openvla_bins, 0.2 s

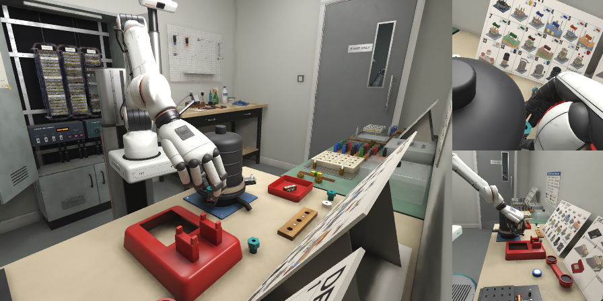R -43 98 622, 20 88 44, 62 24 -75, 29, tips 21 42 176, 33 92 178, 9 92 178, -14 57 88, -31 57 80. Base. Camera 361, 1 -96 -29

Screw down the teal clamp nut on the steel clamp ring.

128 128 128 128 91 117 54 128 128 128 128 128 128 128 128 128 128 128 129 128 128 129 128 128 128
